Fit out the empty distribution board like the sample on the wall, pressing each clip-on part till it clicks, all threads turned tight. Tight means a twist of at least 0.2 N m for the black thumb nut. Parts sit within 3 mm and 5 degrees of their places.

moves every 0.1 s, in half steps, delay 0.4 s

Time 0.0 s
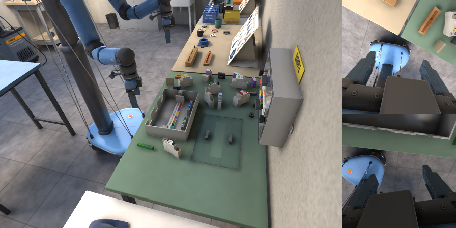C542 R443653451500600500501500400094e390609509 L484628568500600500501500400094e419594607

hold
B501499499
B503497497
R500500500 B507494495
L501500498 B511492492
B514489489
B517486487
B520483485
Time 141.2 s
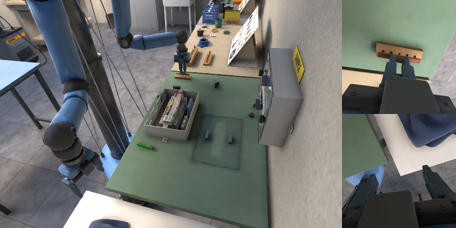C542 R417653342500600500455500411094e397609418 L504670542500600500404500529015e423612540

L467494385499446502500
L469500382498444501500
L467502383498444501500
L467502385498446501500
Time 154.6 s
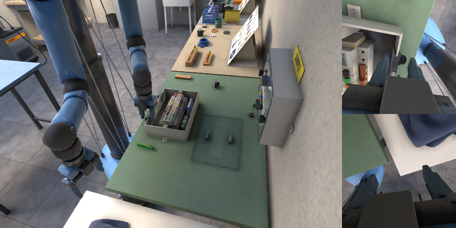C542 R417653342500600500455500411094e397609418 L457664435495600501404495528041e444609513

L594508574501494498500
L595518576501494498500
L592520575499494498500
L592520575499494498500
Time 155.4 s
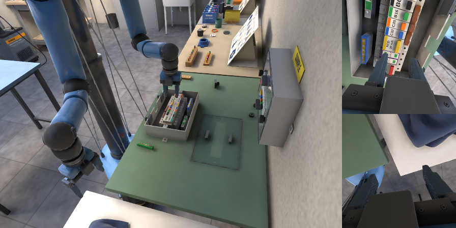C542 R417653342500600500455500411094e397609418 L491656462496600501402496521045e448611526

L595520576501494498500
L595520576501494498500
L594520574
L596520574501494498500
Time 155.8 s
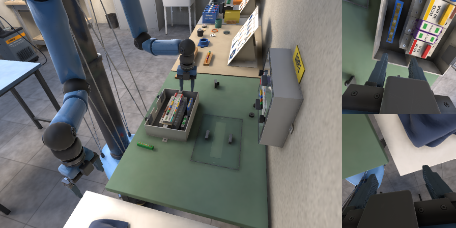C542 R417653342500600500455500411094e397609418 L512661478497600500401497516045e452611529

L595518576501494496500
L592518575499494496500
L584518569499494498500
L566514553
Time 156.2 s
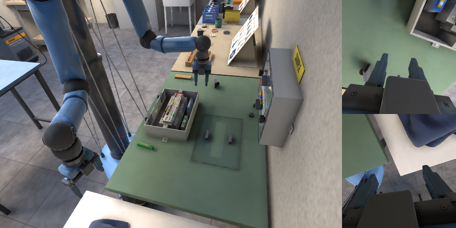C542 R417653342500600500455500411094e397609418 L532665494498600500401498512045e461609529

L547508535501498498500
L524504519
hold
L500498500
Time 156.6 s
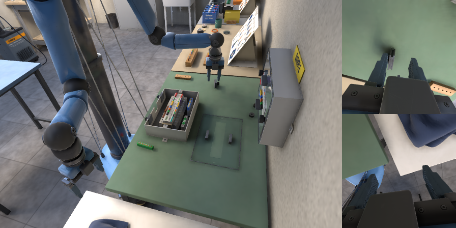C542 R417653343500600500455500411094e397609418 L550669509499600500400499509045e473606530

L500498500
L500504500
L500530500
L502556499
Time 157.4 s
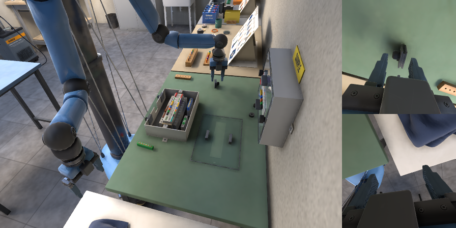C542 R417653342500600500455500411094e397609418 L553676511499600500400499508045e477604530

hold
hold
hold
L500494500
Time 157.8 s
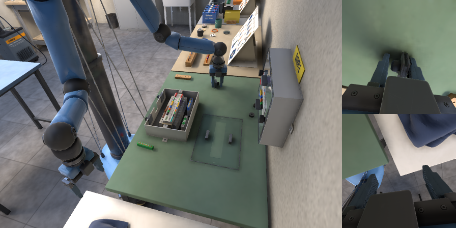C542 R417653342500600500455500411094e397609418 L553683511500600500400500508030e478604530

L500474500
L498448499
L488418495500492500500
L474402486501478502500
L448416468501452502500
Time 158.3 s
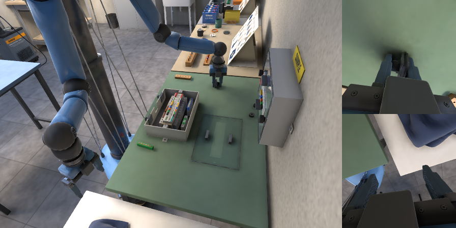C542 R417653342500600500455500411094e397609418 L553681511500600500400500508030e477604530

L423442452501428502500
L407470444501414502500
L401490439501408504500
L401500439501408504500
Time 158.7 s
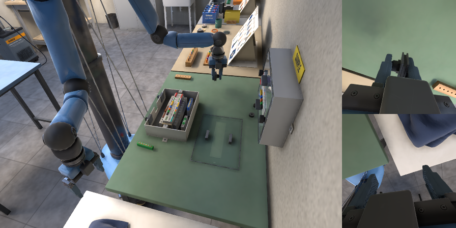C542 R417653342500600500455500411094e397609418 L549664509501600500400501496030e470607530

L404502441501408502500
L404502441501408502500
L404502441501408502500
L404502443501410502500
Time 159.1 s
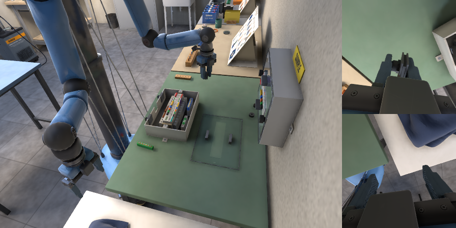C542 R417653342500600500455500411094e397609418 L529658496499600501423500437030e457611531

L406500442501412502500
L408500442502414501500
L407502444503414503500
L408502444501414502500
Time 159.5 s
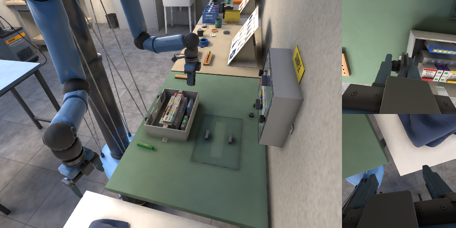C542 R417653342500600500455500411094e397609418 L508658484499600501480501402030e447612533

L410502443502414501500
L410502443502416501500
L413504446502418501500
L424510454502428501500
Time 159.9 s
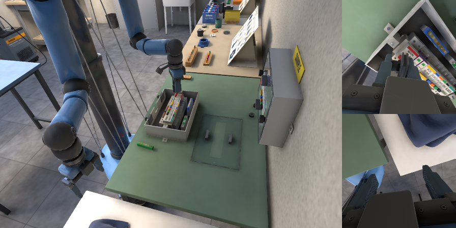C542 R417653342500600500455500411094e397609418 L488658471497600502543503410030e443613534

L443516463502446501500
L463516477501466502500
L485510490500484500500
hold
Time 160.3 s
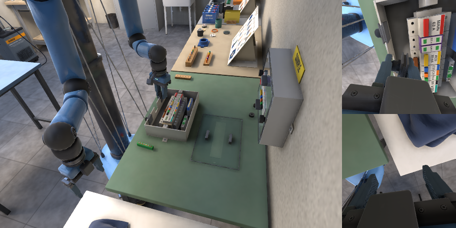C542 R417653342500600500455500411094e397609418 L469659460496600502587504451030e442613532

L500500500
hold
L498504501499500502500
L499514502499500504500
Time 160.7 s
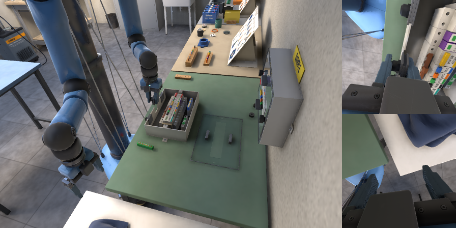C542 R417653342500600500455500411094e397609418 L463661456496600502596505471030e441612530

L499520502502500506500
L500516500
L501508498
L501504502
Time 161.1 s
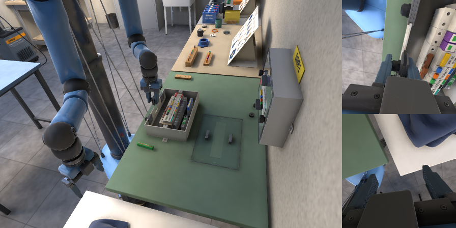C542 R417653342500600500455500411094e397609418 L463662456494600501596506471030e441613531

hold
L499500502
hold
L498500499
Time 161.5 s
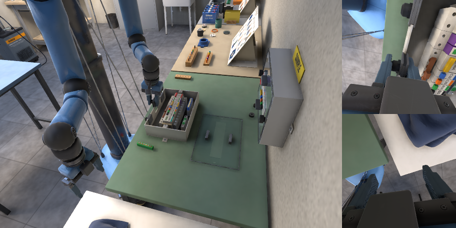C542 R417653342500600500455500411094e397609418 L463665456492600502595508471030e442612530

L498502499
L500504500
L500510500
L500524500
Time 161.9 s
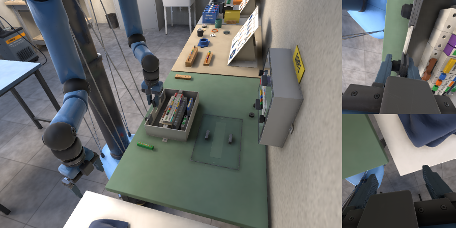C542 R417653342500600500455500411094e397609418 L462665456492600502595508471030e442612531

L500534500
L500536500
L500532500
L500524500
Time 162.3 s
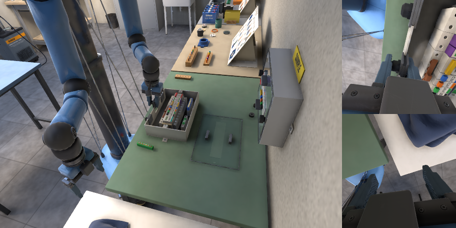C542 R417653342500600500455500411094e397609418 L462668456492600502595508471030e442612531

L500514500
hold
hold
hold
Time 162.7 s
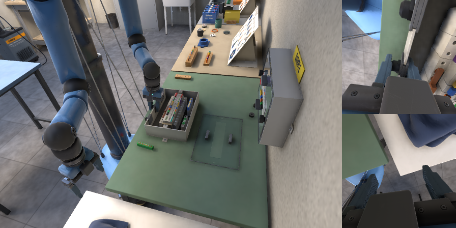C542 R417653342500600500455500411094e397609418 L462675456492600502595508471030e442612531

L500506500500502500511
L500504500
L500502500
L500500500501500502500
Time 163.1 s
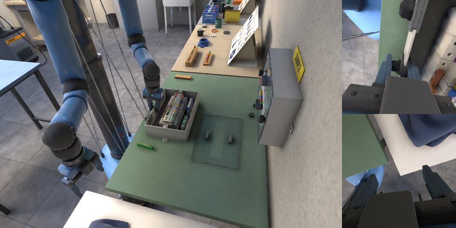C542 R417653343500600500455500411094e397609418 L462675456493600502595507471030e442612531

hold
L498496501
L498496501
L501494502
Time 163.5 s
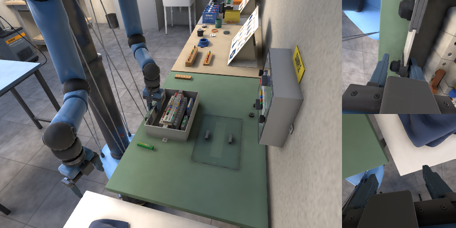C542 R417653342500600500455500411094e397609418 L463675456493600502595508470041e442613531

L501478502499500498500
L500458500
L502440499498500494500
L504432499497500490500
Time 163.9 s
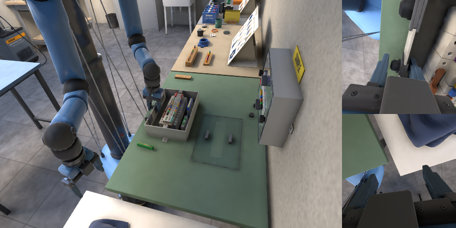C542 R417653342500600500455500411094e397609418 L462674456492600502595508470041e442612531

L502442499497500490500
L500458500498500494500
L500478500
hold
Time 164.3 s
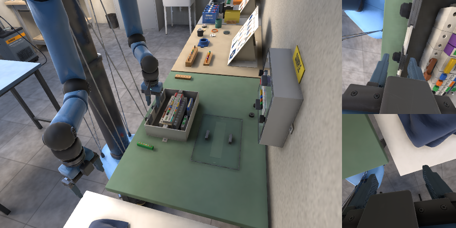C542 R417653342500600500455500411094e397609418 L463663456497600500595503470041e441613532

L500500500500500500500
hold
B501500499
B504502491
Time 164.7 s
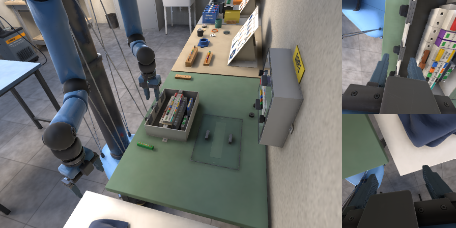C542 R417653342500600500455500411094e397609418 L463657456499600500596500470041e441613532

B511504475
B520506458
L506502498 B527508445
B530509438
B531509435
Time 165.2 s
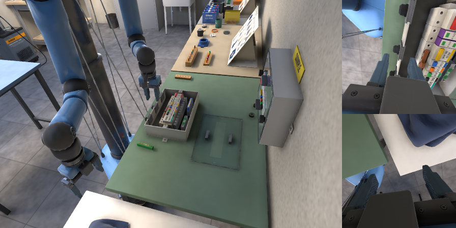C542 R415653342500600500453500412094e396609418 L463657455500600500595500469041e444613530

B530508438
B526508446
B519506458
B511503474
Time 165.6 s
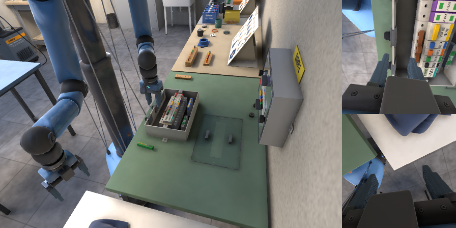C542 R400653339500600500439500421094e394609417 L467657441499600500588500453041e461613518

hold
hold
hold
L499498502
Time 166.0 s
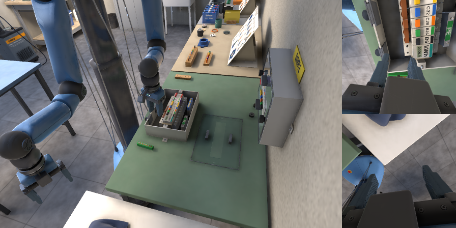C542 R386654337500600500427500431094e392609416 L468657429499600500580501440041e472613507

hold
hold
hold
hold
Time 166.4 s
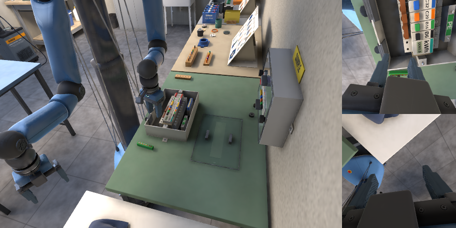C542 R385653338500600500427500432094e392609416 L467657429500600500580500440041e472613507

hold
L490502486500522500489
L483504467500548500500
L476508448500572500500
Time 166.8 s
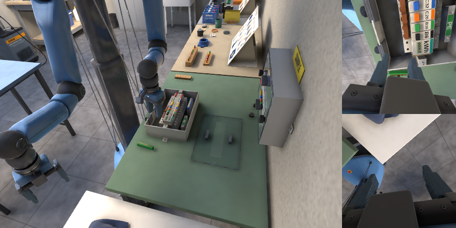C542 R385653337500600500427500431094e392609416 L467657428499600500580500440041e472613507

L472510433500590500500
L468510428500598500500
L467514430498600501500
L467536436498596501500
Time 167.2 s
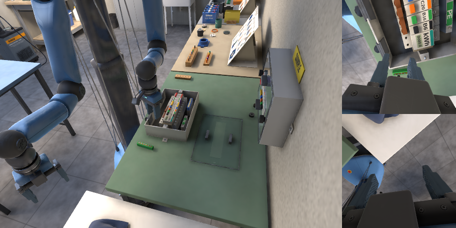C542 R385653338500600500427500432094e392609416 L465658424499600500563500422030e471612501

L472556443498584501500
L483560465498554501500
L492552486498524501500
L499532496
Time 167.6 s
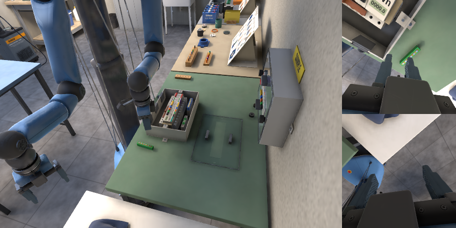C542 R385653337500600500427500431094e392609416 L458661408500600500494500400030e468608486

L502510499
hold
hold
L498518501
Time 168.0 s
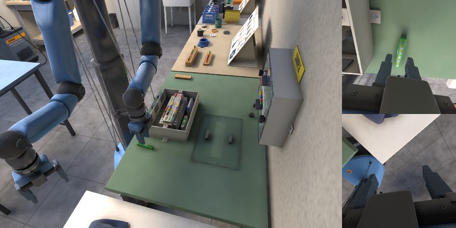C542 R385653337500600500427500431094e392609416 L454673402500600500461500408030e467606480

L498536499502500499500
L498540501
L500534500500500500476
L500520500
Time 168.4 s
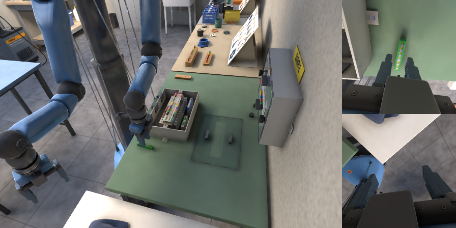C542 R385653338500600500427500432094e392609416 L454674402500600499461499408030e467606480

hold
hold
hold
hold
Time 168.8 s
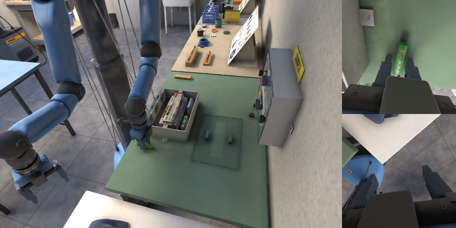C542 R385653337500600500427500432094e392609416 L454683402500600501461501408030e466605478

L500494500
L500474500
L501450502500502500500
L508424506500508500500
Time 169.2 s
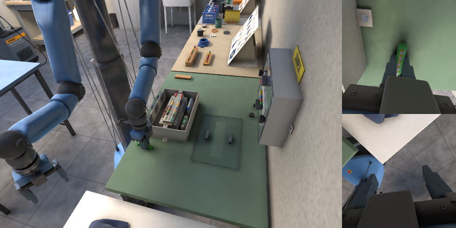C542 R385653338500600500427500431094e392609416 L454683402500600500461500408013e466605478

L520410513500518500500
L545418527502542499500
L571440543502564499500
L589468553502578499500
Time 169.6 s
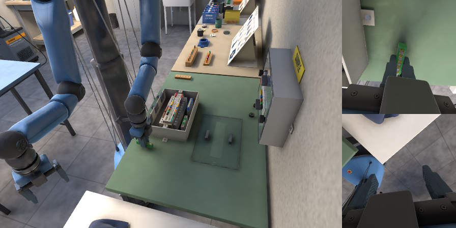C542 R385653337500600500427500432094e392609416 L454675402500600500459500409013e467606481

L596490557502586499500
L598502559500590500500
L596504559499588498500
L594506558499586498500
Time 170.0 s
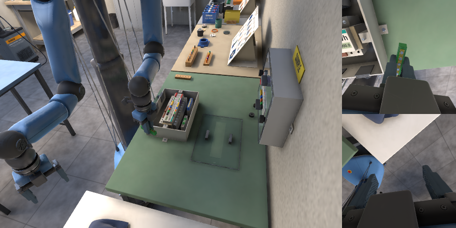C542 R385653337500600500427500431094e392609416 L466659409500600500430500429013e472609490

L587506554501580498500
L567504540501562498500
L546502527502542499500
L524502514500522500500
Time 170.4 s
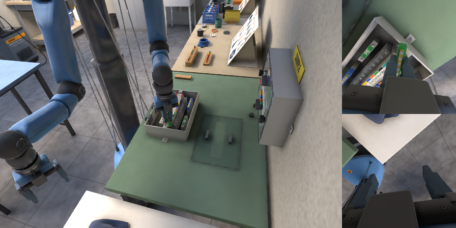C542 R385653337500600500427500431094e392609416 L487659421500600500401500487013e475612501

L507500504
hold
hold
L499522498
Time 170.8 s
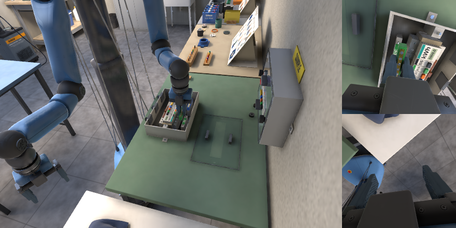C542 R385653338500600500427500432094e392609416 L500660429500600500404500528013e476612505

L499544496
L499548498
L500538500
L501530502
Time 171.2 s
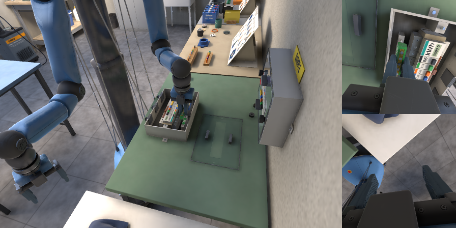C542 R385653337500600500427500431094e392609416 L500662429500600500404500529013e476612505

L498522501
L500518500
L500522500
L501530502
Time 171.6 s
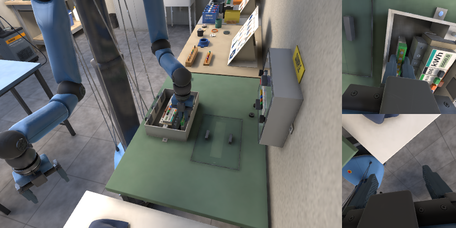C542 R385653337500600500427500432094e392609416 L500671429500600500404500529013e476612505

L500536500
L500538500
hold
hold
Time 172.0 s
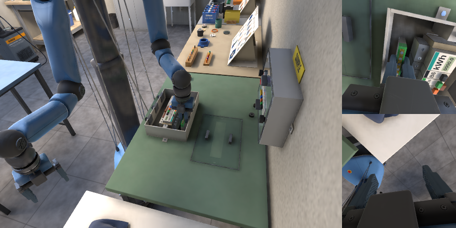C542 R385653338500600500427500431094e392609416 L500672429501600500404501529013e476612504

L500520500501500502511
L500506500
L500502500
L500500500
L500498500
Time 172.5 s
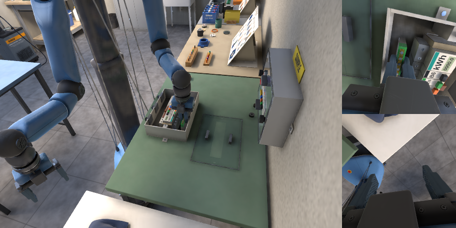C542 R385653338500600500427500431094e392609416 L500672429501600500404501529013e476612504

L498496501
L498496501
L500492500
L500474500
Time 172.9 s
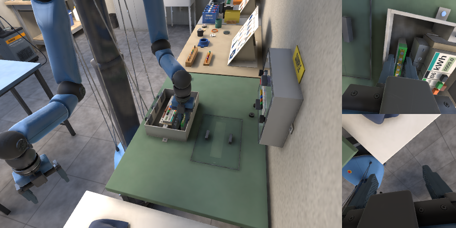C542 R385653337500600500427500432094e392609416 L500672428500600500404500529024e476612505

L500450500
L501430498
L509426494500500500510
L528456482
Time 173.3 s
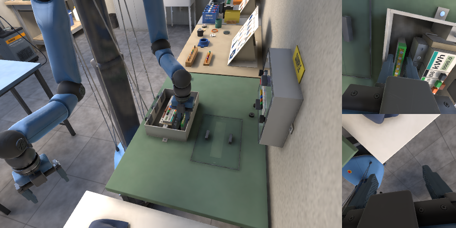C542 R385653338500600500427500432094e392609416 L500670429500600500404500529024e476612505

L548496469
L561534459502500499500
L571556454
L573564454
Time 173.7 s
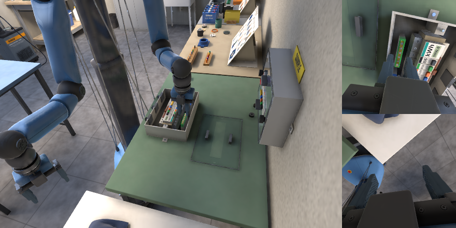C542 R385653338500600500427500431094e392609416 L501656428500600499404500529024e478612501

L567562457
L551548466
L533532477
L516516490
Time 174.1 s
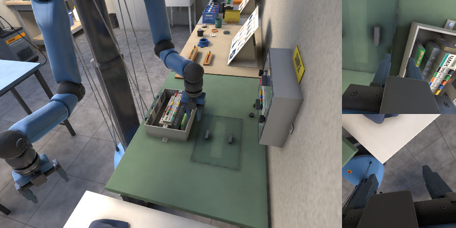C542 R385653337500600500427500432094e392609416 L515664418500600501404500529034e484608490

hold
hold
hold
L500520500
